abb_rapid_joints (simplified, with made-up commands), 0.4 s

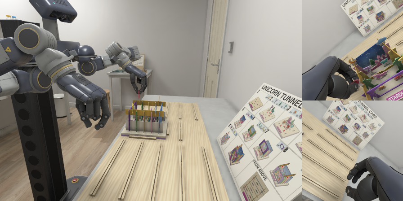R joints 97 93 -61 110 93 -80 16, 396 -393 997, 0 1 -100, 100 0 0, 13, tips 15 33 124, 24 61 125, 6 61 125, -10 40 66, -21 39 59. L joints 31 105 -74 118 70 -95 85, 427 63 974, 6 0 -100, -100 1 -6, 0, tips 15 -40 124, 24 -53 125, 6 -52 125, -10 -43 56, -22 -42 51. Torso joints 455. Base. Camera 606 -808 1197, -13 95 -29, 99 14 1
T_ROB_R: MoveAbsJ [97.0,92.5,-61.3,110.2,93.2,-80.1,15.8], v10, fine, tool0;
T_ROB_R: g_MoveTo 13.0;
T_ROB_R: Set_thumb [14.8,33.0,123.8];
T_ROB_R: Set_index [24.1,61.1,125.3];
T_ROB_R: Set_middle [6.3,60.8,124.9];
T_ROB_R: Set_ring [-9.8,39.9,65.7];
T_ROB_R: Set_little [-21.1,39.5,59.4];
T_ROB_L: MoveAbsJ [31.3,104.5,-73.6,118.2,69.8,-95.1,85.3], v10, fine, tool0;
T_ROB_L: g_MoveTo 0.0;
T_ROB_L: Set_thumb [14.7,-40.2,124.1];
T_ROB_L: Set_index [23.5,-53.4,124.8];
T_ROB_L: Set_middle [5.9,-52.2,125.0];
T_ROB_L: Set_ring [-9.9,-42.9,56.2];
T_ROB_L: Set_little [-21.9,-41.6,51.0];
Set_torso [454.9];
Set_base [0.0,0.0,0.0];

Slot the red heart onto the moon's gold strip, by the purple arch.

T_ROB_R: g_MoveTo 13.1;
T_ROB_R: Set_thumb [14.7,32.8,123.9];
T_ROB_R: Set_middle [6.3,60.3,124.8];
T_ROB_R: Set_ring [-9.9,40.0,65.9];
T_ROB_R: Set_little [-20.8,39.1,58.9];
T_ROB_L: MoveAbsJ [32.0,103.6,-74.6,119.3,68.1,-93.2,82.7], v20, fine, tool0;
T_ROB_L: Set_thumb [15.0,-50.6,120.6];
T_ROB_L: Set_index [22.6,-48.4,122.4];
T_ROB_L: Set_middle [5.5,-45.8,121.9];
T_ROB_L: Set_ring [-10.1,-42.3,56.0];
T_ROB_L: Set_little [-21.3,-41.2,51.2];
